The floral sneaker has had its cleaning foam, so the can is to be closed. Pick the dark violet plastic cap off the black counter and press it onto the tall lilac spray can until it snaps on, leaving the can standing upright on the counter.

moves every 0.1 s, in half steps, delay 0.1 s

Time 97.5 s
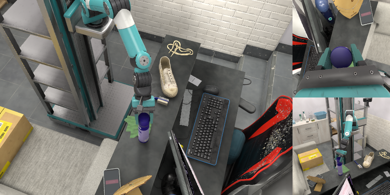C557 R498762395505579440400500492051e470672479

R500496500
hold
hold
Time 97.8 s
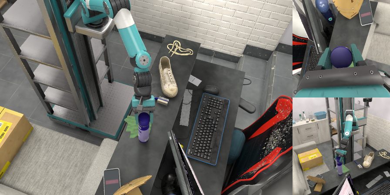C557 R498762395505579439400500492051e469672479

hold
R501502502
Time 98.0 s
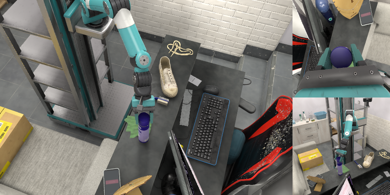C557 R498762395505579439400500492051e469672479

R501504502
R501506502
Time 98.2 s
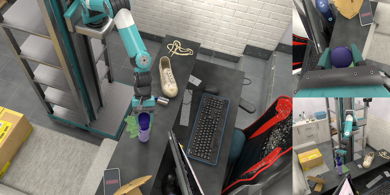C557 R498762395505579439400500492051e470672479

R500504500500500500540
R500502500500500500540
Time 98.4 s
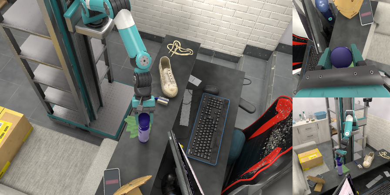C557 R498763395505579439400500492051e470672479

R498500501500500500538
hold
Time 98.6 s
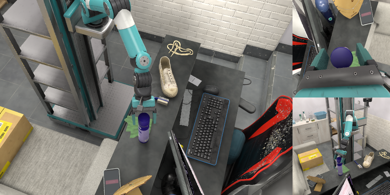C557 R498763395505579439400500492094e470672479

R500500500
hold
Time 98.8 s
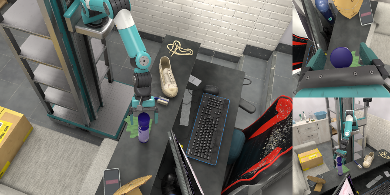C557 R498763395505579439400500492094e470672479

R501500502
R499490503
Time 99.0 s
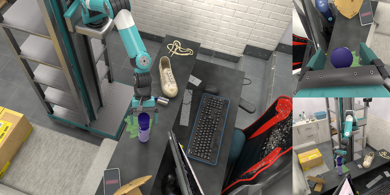C557 R498763395505579439400500492094e470673478

R499478504
R500464511
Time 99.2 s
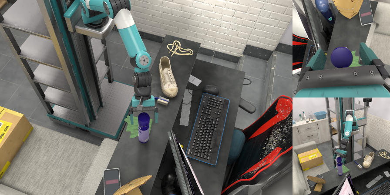C557 R498762396505579439400500492094e470672479

R499454520
R497442533
